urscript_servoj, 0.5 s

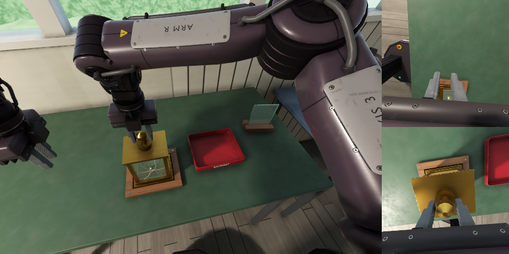R joints 118 -5 -106 78 -78 32 172, 462 90 213, 0 0 -100, 1 -100 0, 38. L joints 155 58 -144 119 -81 28 52, 407 316 233, 0 0 -100, 100 8 0, 20. Torso joints 692. Base. Head -8 48. Camera 134 -8 601, 67 -10 -74, -14 -99 0
servoj([2.0671, -0.0929, -1.8526, 1.3559, -1.3541, 0.5506, 2.9979]) # right
rq_move(167) # right
servoj([2.7078, 1.0048, -2.5185, 2.0704, -1.4058, 0.4957, 0.9105]) # left
rq_move(209) # left
set_torso([0.692])
set_base([0.000, 0.000, 0.0000])
set_head([-0.1420, 0.8291])

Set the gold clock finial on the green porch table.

servoj([2.0650, -0.0881, -1.8415, 1.3636, -1.3636, 0.5389, 2.8235]) # right
rq_move(255) # right
servoj([2.7103, 1.0039, -2.5171, 2.0704, -1.4083, 0.4987, 0.9102]) # left
set_torso([0.690])
set_base([0.000, 0.000, 0.0003])
set_head([-0.1396, 0.8297])
